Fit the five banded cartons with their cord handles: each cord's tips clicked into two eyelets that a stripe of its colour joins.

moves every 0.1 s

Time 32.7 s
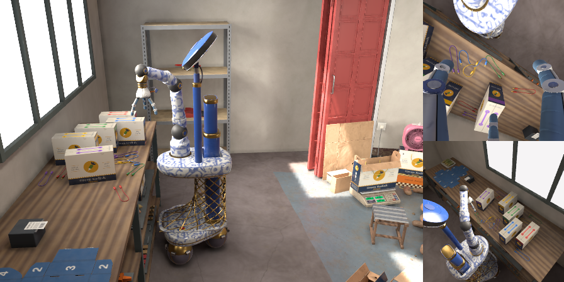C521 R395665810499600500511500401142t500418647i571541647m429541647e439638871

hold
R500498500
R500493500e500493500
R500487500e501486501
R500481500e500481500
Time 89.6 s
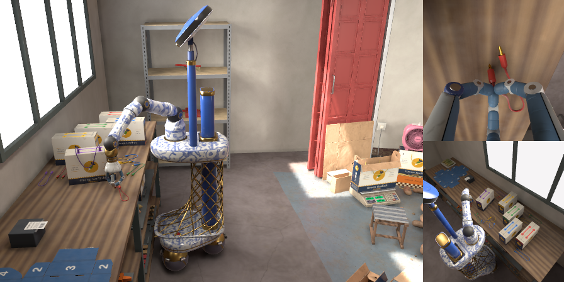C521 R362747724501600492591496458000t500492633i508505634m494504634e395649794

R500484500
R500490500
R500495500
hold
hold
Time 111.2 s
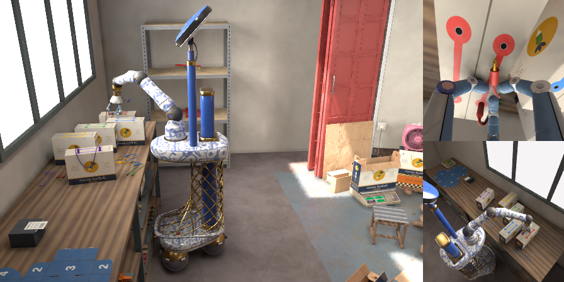C521 R315710941485599495485492401017t500484632i514508632m485508632e380630888

R501502499
Rt500503501i496498501m504498500
Rt500503501i497498501m504498500
Rt500503501i497498501m504498500
Rt500504500i496497500m504497500
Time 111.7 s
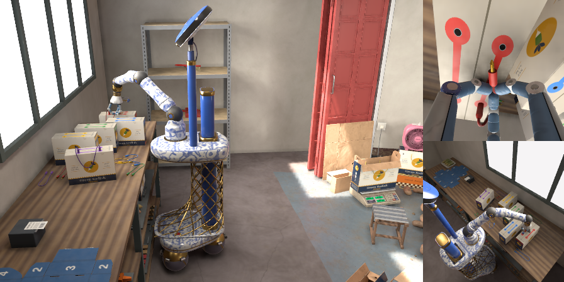C521 R316710941485599494485492401006t500489632i509506632m490506633e380629888

Rt500504500i496497500m504497500
Rt500504500i496497500m505497499
Rt500499500i500499500m506496499
Rt500499500
Rm506496498
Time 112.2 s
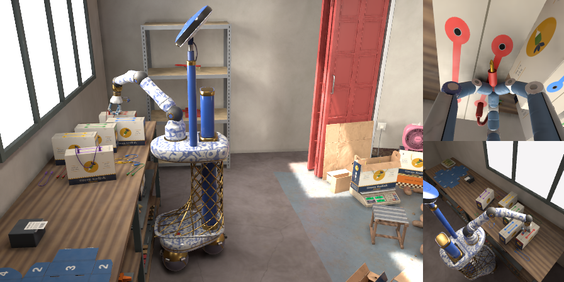C521 R315710941485599494485492401004t500489633i510505633m493504635e380629888

R499502500m507496498
Rt500502499i497499498m504498496
Rt500504497i494497496m507496494
Rt500507496i490496494m509495492
hold
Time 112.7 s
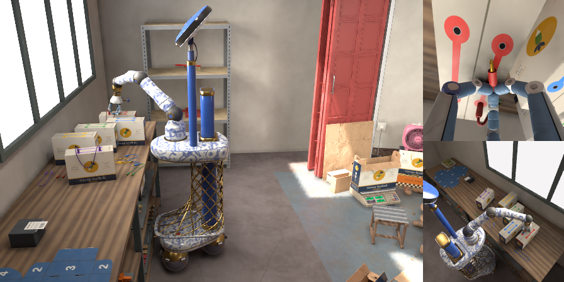C521 R315710941485599494485492401002t500491632i509505632m494503634e380629887

Ri491496495
hold
hold
hold
hold
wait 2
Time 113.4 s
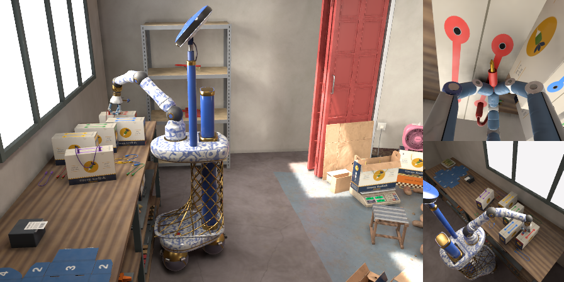C521 R315710941485599494485492401001t500491632i509505632m494503634e380629888

hold
hold
R500499501
R500495501
R500492500
R500491499t500504498i493497496m508495494
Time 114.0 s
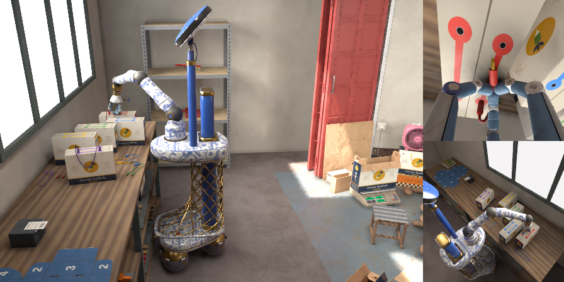C521 R315709941485599494485492401001t500491632i509505633m494503634e380629888

R500489500t500502498i495498497m506497495
R500484500t500502499i496498498m505497496
R500480500
R501479500
R500482501
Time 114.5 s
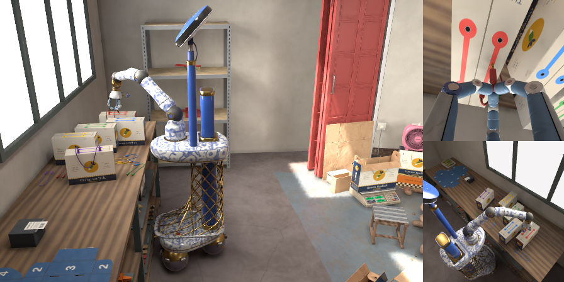C521 R315700941485599494485492401002t500490633i510504633m494503634e382627887

R500488500
R500493500
hold
hold
hold
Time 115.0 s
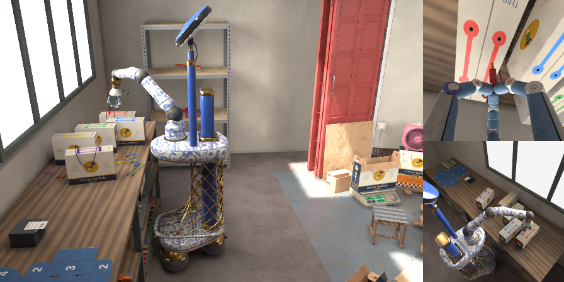C521 R315696941485599494485492401002t500490633i510504633m494503634e382627887

hold
hold
R501499501500503500500
R503497502500507500500
R505495503501512500500
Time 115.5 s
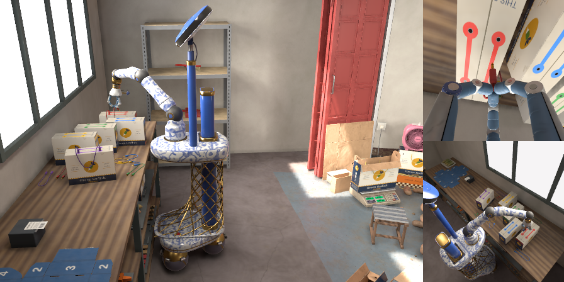C521 R316696941485599495480492402002t500490633i510504633m494503634e383626887

R508494504501517500500e502493489
R510493505502523501500
R511493506502527502500i495498497
R513493507502530503500t500503498i494498496m507497495
R513495508502531504500t500504498i493497496
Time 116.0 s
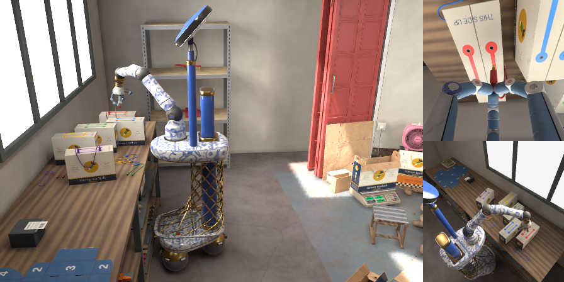C521 R321692945482598506440493421002t500490632i510504633m494503634e386621880

R513497508501530505500t500504497i493497495m508496493
R513499507501528505500t500505497i492496495m509495493
R511500506501524504500i491496494m509495492
R508501504500519504500t500505497
R505501503500513503500t500504497i492497495m508496493
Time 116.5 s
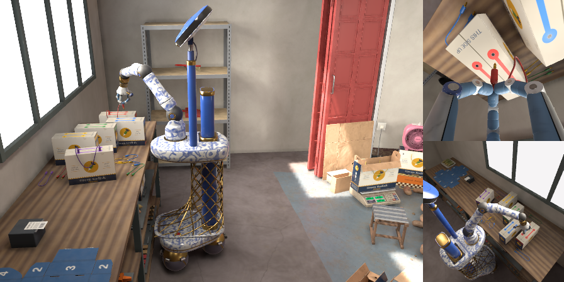C521 R327692949478596516411488455002t500491632i509504633m494503634e390616874

R504500502500508501500t500503499i495498497m506497496
Rt500502498m506498496
R500500500500501500500
hold
Rt500502499
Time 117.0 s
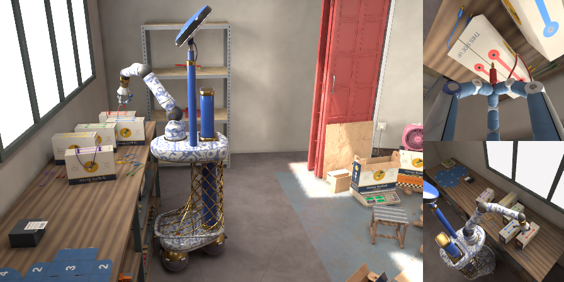C521 R328692949478596519407485465002t500490632i510504633m494502634e390616873

hold
R500500500
R500503500
R500506500
R499511499
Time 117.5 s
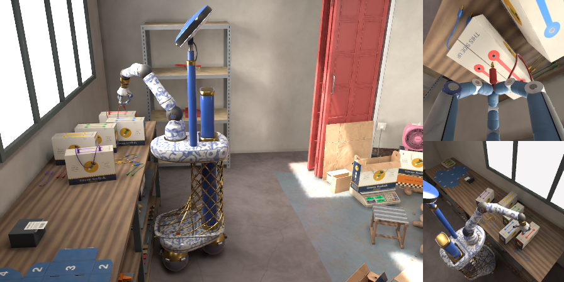C521 R328693949478596519407485465002t500490632i510504633m494502634e390616874

R499515499e494504498
R499515500
R498512500
R498509502
R498507502
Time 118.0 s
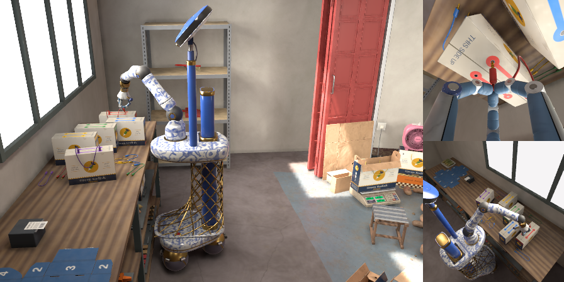C521 R327700949478596519407486465002t500490632i510504633m494502634e387618874

R498504502
R498502501
R500501499
R503501498
R506500496
